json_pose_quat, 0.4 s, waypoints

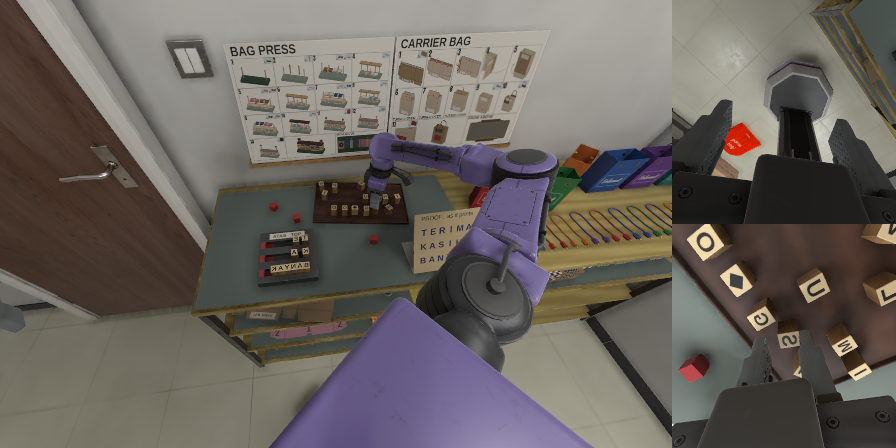R 420 -580 69, -1 0 -100, 38 -92 0, 29. L 427 176 406, 0 0 -100, 0 -100 0, 94. Head -46 51. Camera 103 -55 686, 44 -45 -78, -72 -69 0
{"right": {"position": [0.420, -0.580, 0.069], "rotation": [0.001, -0.981, -0.195, 0.003], "gripper": 0.029}, "left": {"position": [0.427, 0.176, 0.406], "rotation": [0.000, 1.000, 0.000, 0.000], "gripper": 0.094}, "head": [-0.807, 0.890]}

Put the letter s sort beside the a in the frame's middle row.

{"right": {"position": [0.419, -0.584, 0.044], "rotation": [0.000, -0.981, -0.193, 0.002]}, "left": {"rotation": [0.000, 1.000, 0.001, 0.000]}}
